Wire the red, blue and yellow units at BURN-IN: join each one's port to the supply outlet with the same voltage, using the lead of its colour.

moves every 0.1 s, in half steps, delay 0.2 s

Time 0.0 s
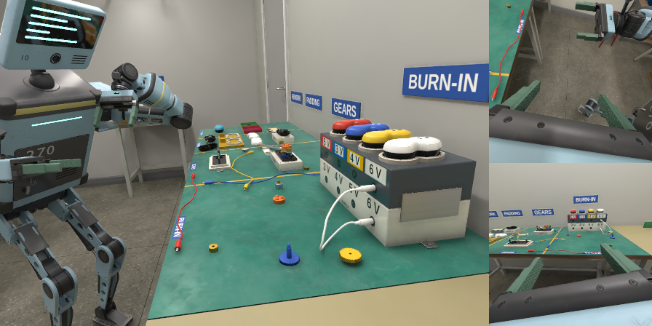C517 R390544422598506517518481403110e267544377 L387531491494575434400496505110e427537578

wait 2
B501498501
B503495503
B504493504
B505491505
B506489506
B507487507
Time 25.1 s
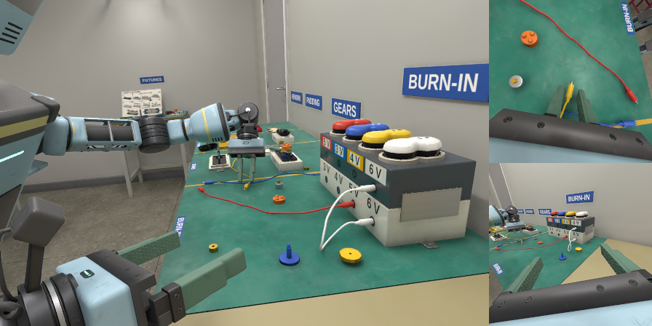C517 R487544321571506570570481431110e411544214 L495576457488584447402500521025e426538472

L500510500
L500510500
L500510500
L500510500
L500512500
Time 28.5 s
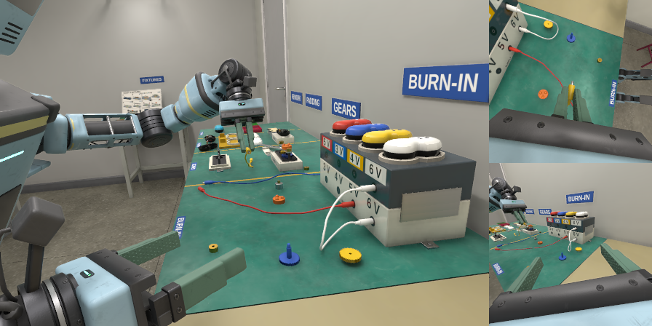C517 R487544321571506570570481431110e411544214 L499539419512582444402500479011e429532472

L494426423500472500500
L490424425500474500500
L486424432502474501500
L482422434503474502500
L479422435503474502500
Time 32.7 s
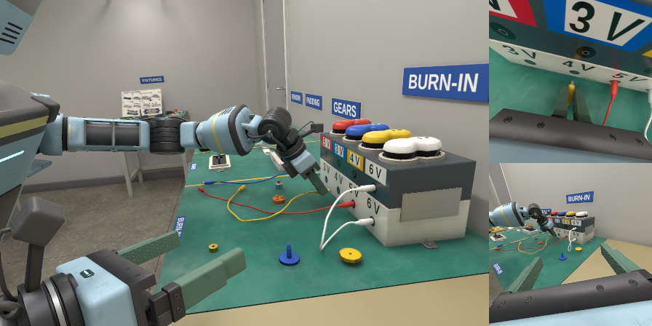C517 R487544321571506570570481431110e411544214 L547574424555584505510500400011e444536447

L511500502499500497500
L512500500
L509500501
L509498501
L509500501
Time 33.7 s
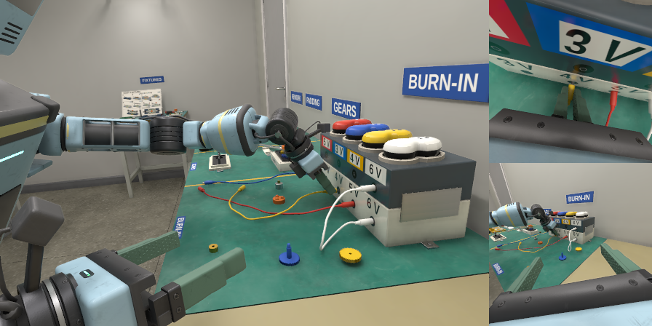C517 R487544321571506570570481431110e411544214 L552574424556583505510500401011e447534441

L511500502
L515500502
L518500502
L521500504
L526500504
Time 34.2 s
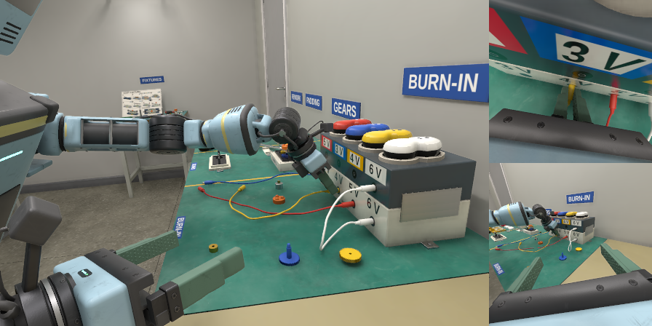C517 R486543321571506570570481431110e411544214 L553574424554584505510500401011e448533438

L504504500500500500500
L504502500500500496500
hold
hold
L507502500
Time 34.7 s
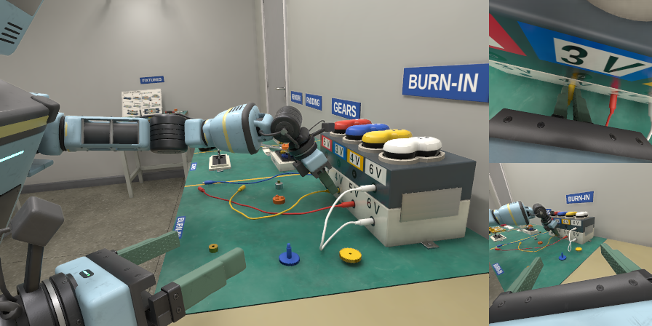C517 R487544321571506570570481431110e411544214 L553574424554584505510500401011e448533439

hold
L507500500500500496500
L503500499
L497500501
L496500500
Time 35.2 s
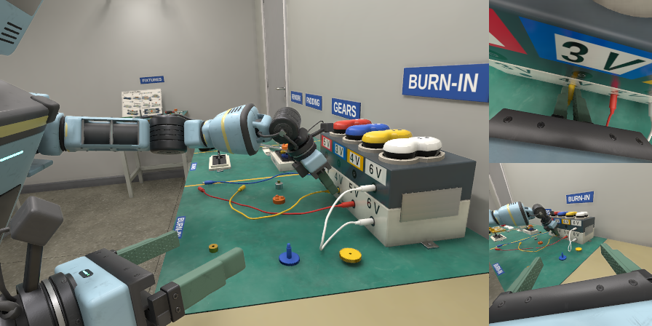C517 R487544321571506570570481431110e411544214 L553574424555583506510500401011e447534440

hold
hold
L500498500500500500500
hold
hold
hold
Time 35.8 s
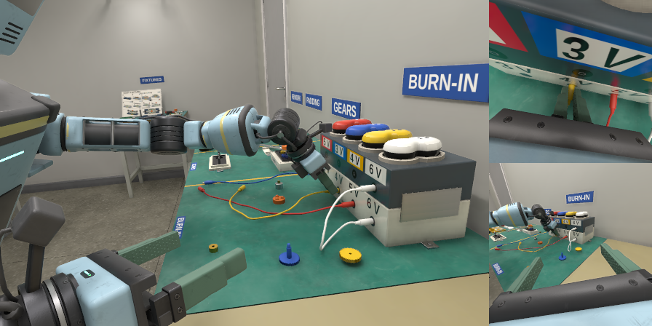C517 R487544321571506570570481431110e411544214 L553574424556582506510500401011e447534441

L497498501500500500515
hold
hold
L500502500
L500500500500500500505
L496494500
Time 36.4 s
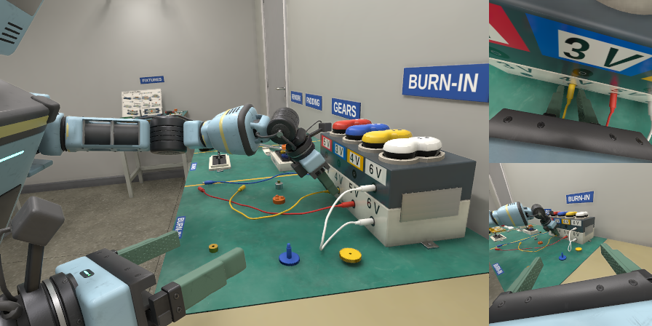C517 R487544321571506570570481431110e411544214 L552574424556582506510500401026e447534441

L488486500
L481476500
L471470501502498501500
L456462503
L444460507499496502500
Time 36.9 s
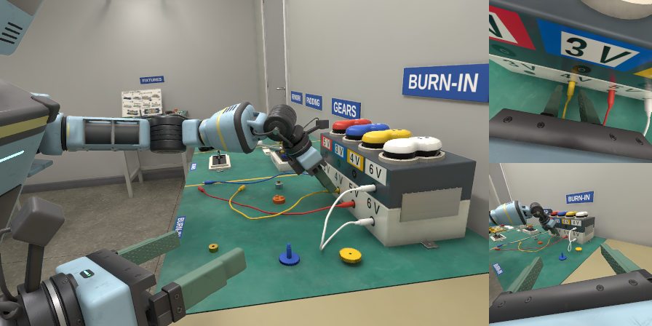C517 R487544321571506570570481431110e411544214 L549570424556582506510500401031e445533447

L440464510
L445474508499496502500
L460484508
L473492505501498503500
L486498503
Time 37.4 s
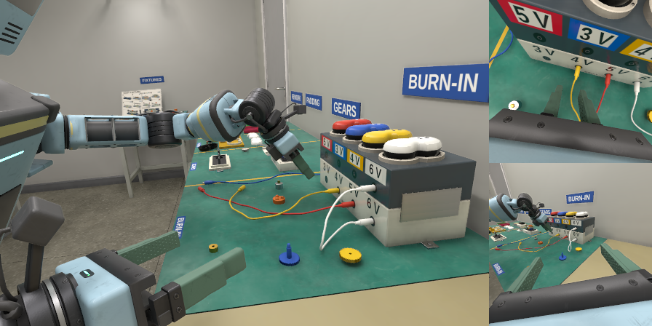C517 R487544321571506570570481431110e411544214 L534561426556583508514500401031e438533460

hold
hold
hold
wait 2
L503498499
hold
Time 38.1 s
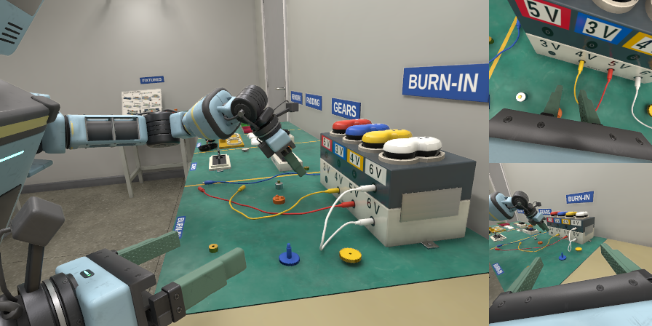C517 R487544321571506570570481431110e411544214 L532560426555583508514501401031e437533461

hold
hold
B501502500
B502505499
B503510499
B505515499
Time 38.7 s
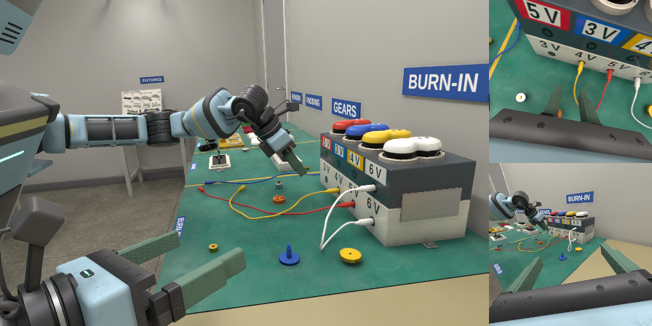C517 R487544321571506570570481431110e411544215 L532560427555583509514501401031e438533461

B507519499
B508523499
B509526499
B510529499
B511532498
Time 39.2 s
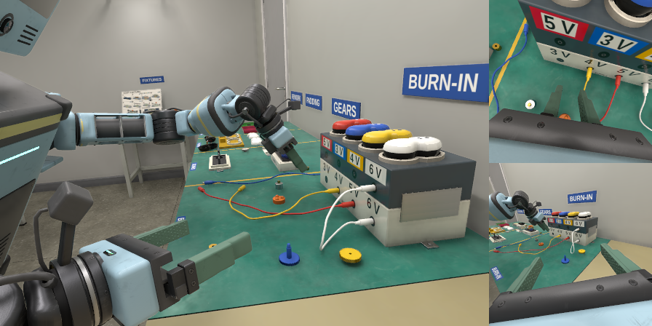C517 R489544331571506570570482431110e413544226 L535560436555583508514501401031e441533472

B512534498
B512536498
B512537498
B513537498
B513537498
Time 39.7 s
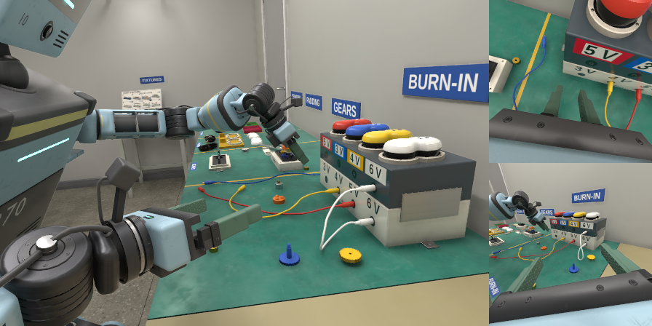C517 R493544349572506569569481430110e416544245 L540560454555583508513501401031e446533491

B512535498
B511533498
B511532498
B510530499
B509526499
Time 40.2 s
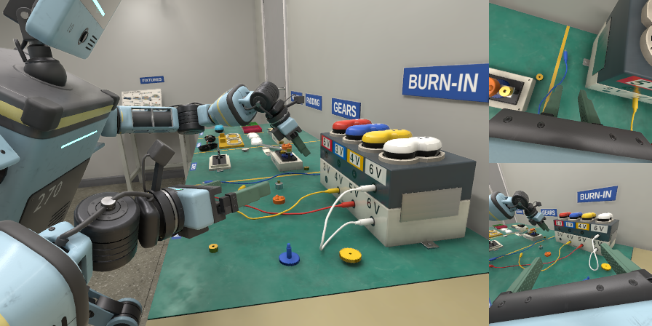C517 R497544368572506569569481430110e420544265 L545560473555583507512501401031e451533511

B508522499
B506518499
B505514499
B503510499
B502505500
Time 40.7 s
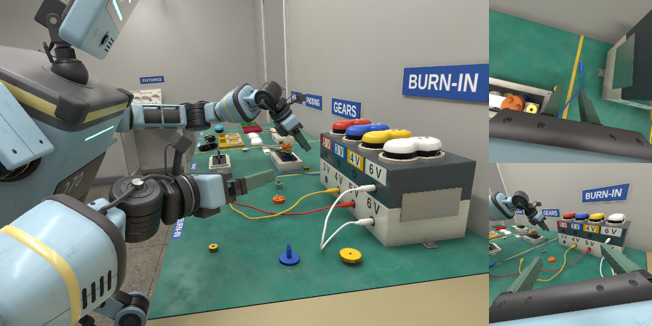C517 R501544381573507568568481429110e422544277 L548560486555583507512501401031e454533522

hold
hold
hold
hold
hold
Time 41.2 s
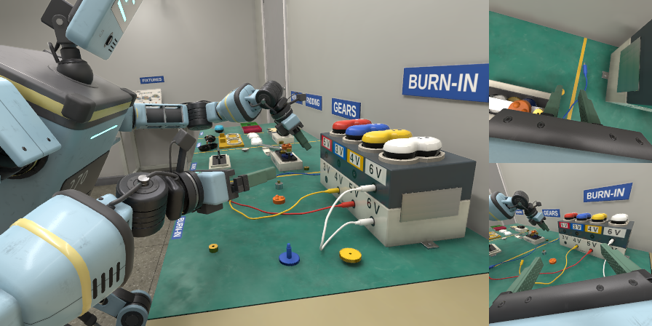C517 R501544382573506568568481429110e423544278 L549560487555583507512501401031e455533523

L508500495
L516502489500498500500
L531508481500496500500
L542514479500496500500
L551522475500494500500
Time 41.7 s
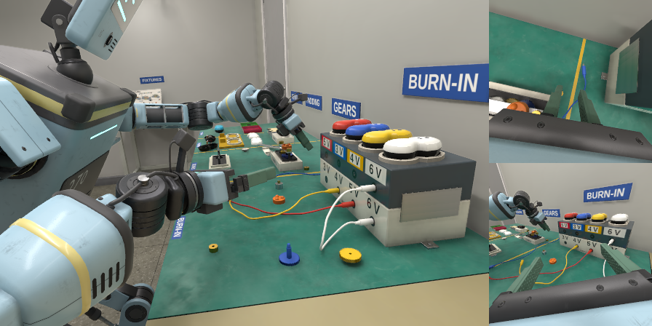C517 R501544383573506568568481429110e423544278 L551560486555583508513501401031e457532519

L555528476500494500500
L553536479500494500500
L545542485500494500500
L532540494
L520532498
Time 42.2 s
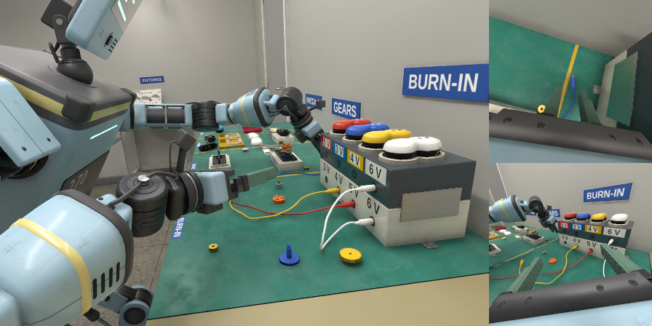C517 R501544383573506568568481429110e423544278 L565568480553584510518500402031e465532501

L511524502
L506516501
hold
L500502500
hold
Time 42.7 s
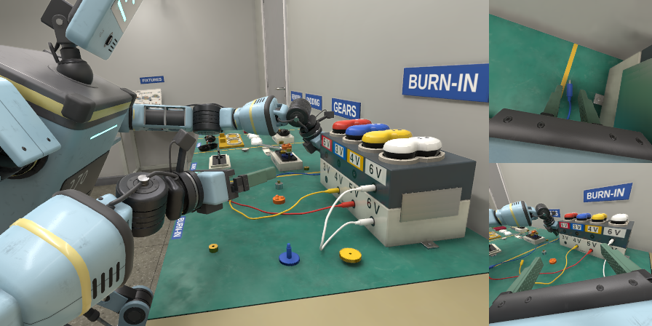C517 R501544383573506568568481429110e423544278 L570575480554584511519500402031e466533496

hold
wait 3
L498500499
hold
hold
hold
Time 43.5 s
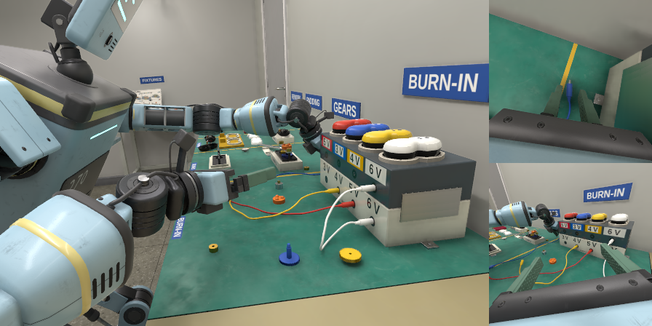C517 R501544383573506568568481429110e423544278 L569575480554584511519500402031e466533496

L502502501500500500494
L502506501500498500500
L503510499
L504510500
L504510500500498500500
L504508500
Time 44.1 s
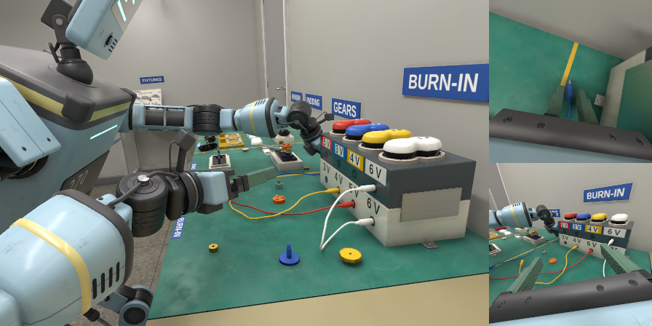C517 R501544383573506568568481429110e423544278 L570577480553584511520500402025e466533495

L503508499
L502510501
L500510500
L500510500
L500508500
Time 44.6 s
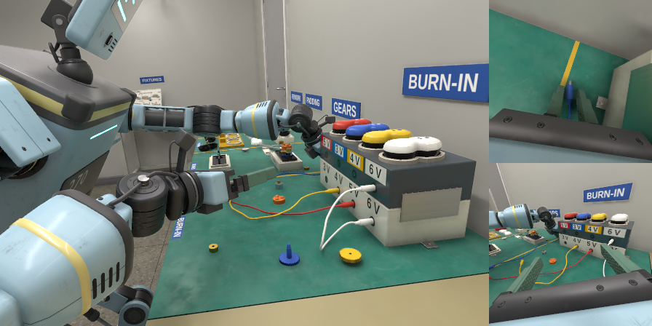C517 R501544383573506568568481429110e423544278 L571579480553584512521500402025e466534493

L500510500
L500500500
hold
hold
hold
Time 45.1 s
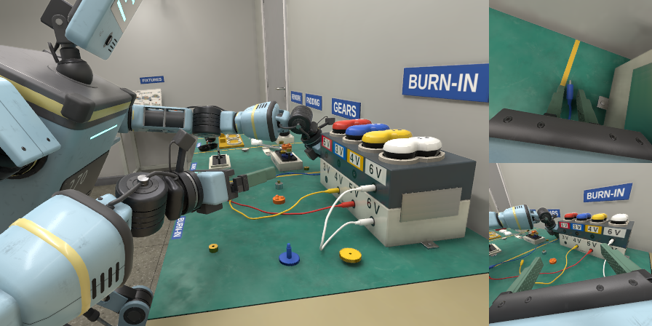C517 R501544383573506568568481429110e423544278 L571580480553584512521500402025e466534493

hold
hold
L500500500500500500475
hold
hold
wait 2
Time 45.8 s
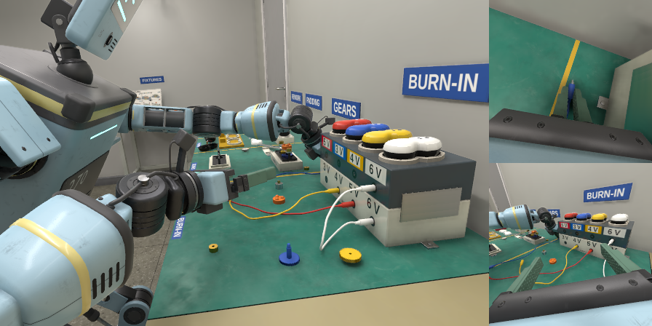C517 R501544383573506568568481429110e423544278 L571580480553584512521500402010e466534493

hold
L498496499
L497488498
L494474499
L491462499498502499500
L486444500499504497500
L483430501499504497500
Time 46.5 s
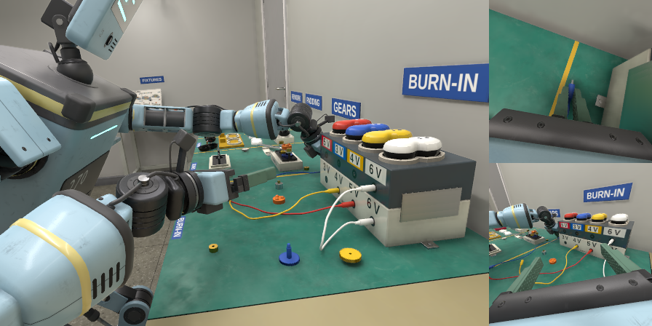C517 R501544383573506568568481429110e423544278 L570576479554584511521500402010e466533496

L481416500500506496500
L478406501501510494500
L477400502501512494500
L479396503500512493500
L479394503500512493500
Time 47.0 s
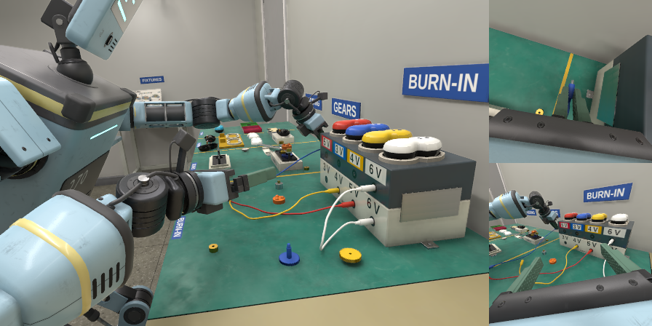C517 R501544383573506568568481429110e423544278 L564554480558581508514500401010e463525508

L478396501500512493500
L478396501501512491500
L477396502500510493500
L479394503500510493500
L477396502500512493500
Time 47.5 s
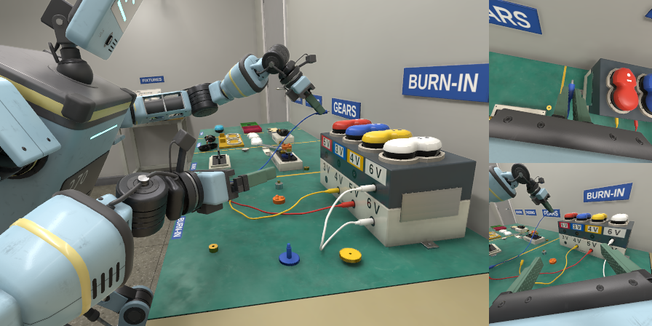C517 R501544383573506568568481429110e423544278 L558525480565576502503500400010e461514514

L477396502498512492500
L479396503499512490500
L477400502500512493500
L471404501500512493500
L459416498499512494500
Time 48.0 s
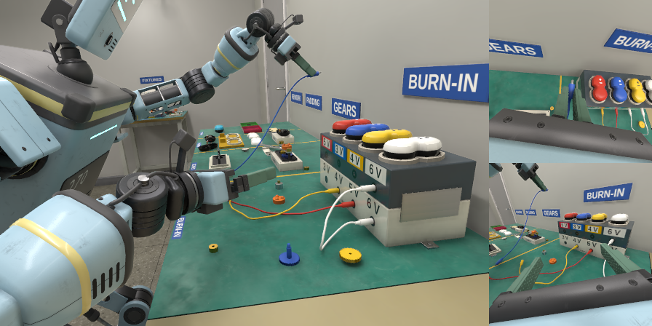C517 R501544383573506568568481429110e423544278 L551496481570571494491500400010e458501515

L446430499498512496500
L432448495498512499500
L420464492500514500500
L407476491501514503500
L398488490501514506500
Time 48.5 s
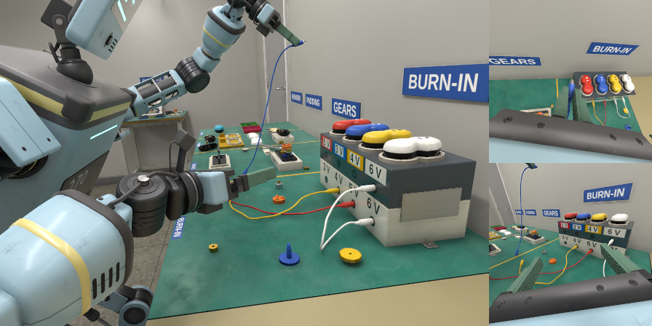C517 R501544383573506568568481429110e423544278 L537477480572568485480499402010e453495521

L394494488501514506500
L394496488501514506500e468494539
L400498487500514507500e464488539
L408504485500512507500e461482537
L431518483501508506500e468488529
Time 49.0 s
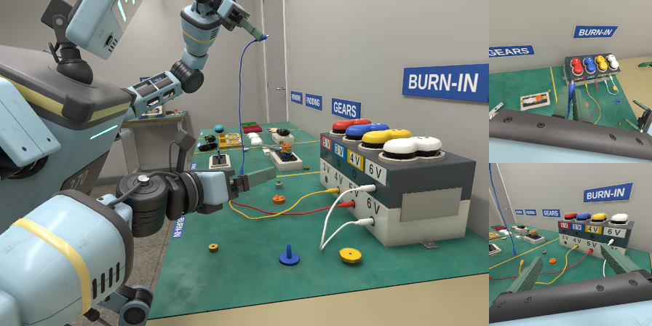C517 R501544383573506568568481429110e423544278 L509474476567570477467500406010e444494532

L453532480501504506500
L481548478500498507500
L506564475503494507500
L529578473503490507500
L542586470501486506500
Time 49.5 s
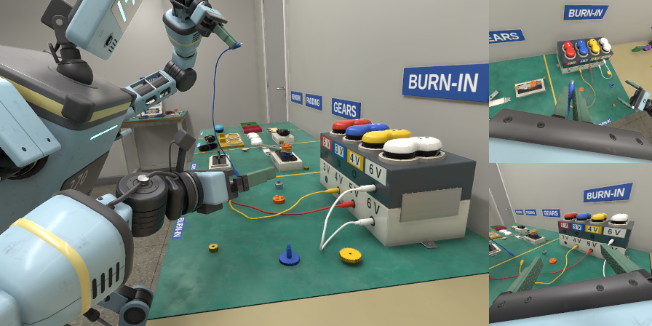C517 R501544383573506568568481429110e423544278 L495482471563574475464499407010e441496536

L548590469501486503500
L550590470502486504500
L549588471501486506500
L549588471500486504500
L547590470502486504500
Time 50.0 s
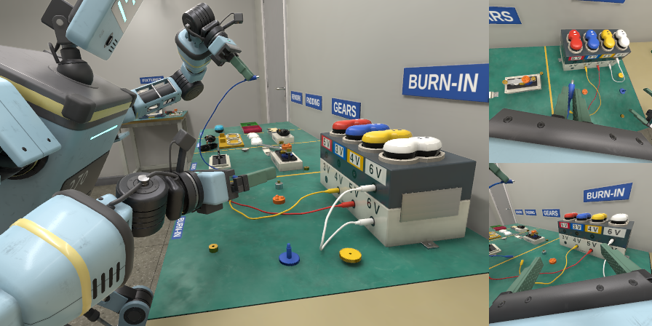C517 R501544383573506568568481429110e423544278 L507506463561577485476500403010e449505531

L549590471502484504500
L549588471500484504500e526530467
L549590471500486504500
L547588470502486504500
L547590470502486504500
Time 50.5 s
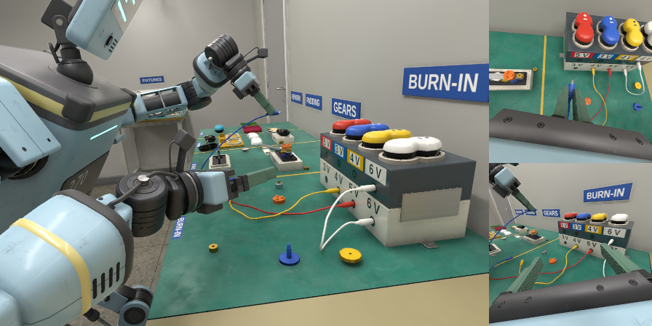C517 R501544383573506568568481429110e423544278 L521530455559580494491499400010e456515522

L549588471500486504500
L547586473500486504500
L544582475501488503500
L540578481499490502500
L535568486499492502500
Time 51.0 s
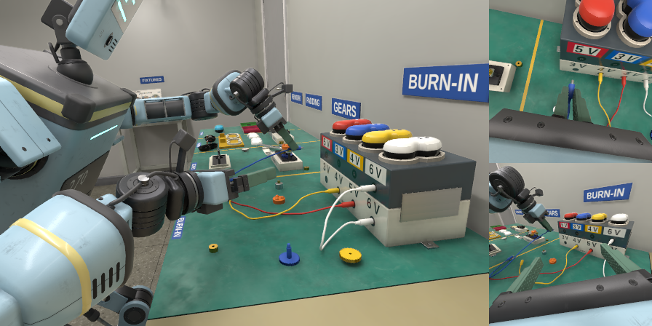C517 R501544383573507568568481429110e423544278 L535555448556583502504500400010e463525509

L530558490
L522544495500498500500
L515534498
L510522499
L504514500
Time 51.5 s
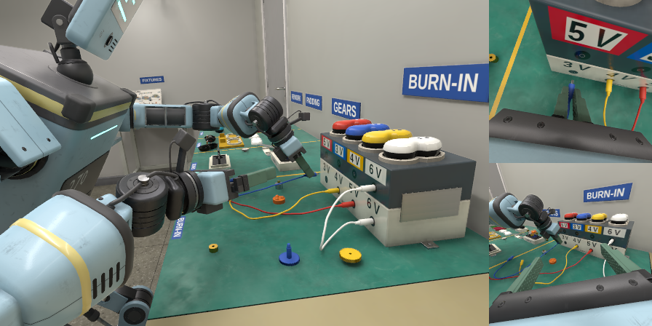C517 R501544383573506568568481429110e423544278 L543571445554584505509500400010e465532502

hold
L502500501
hold
hold
hold
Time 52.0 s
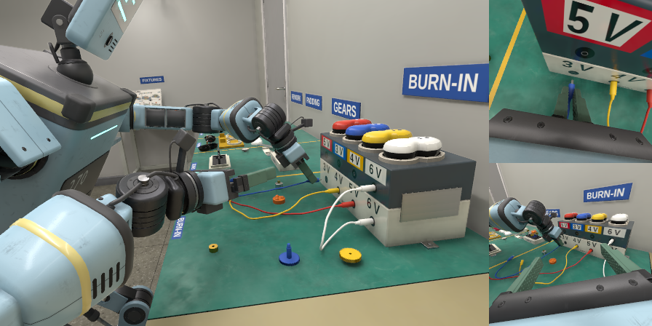C517 R501544383573506568568481429110e423544278 L544574445555584505509500400010e465533501

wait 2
L503500499
L504502500500498500500
L507502500499498497500
L509502501
L509502501
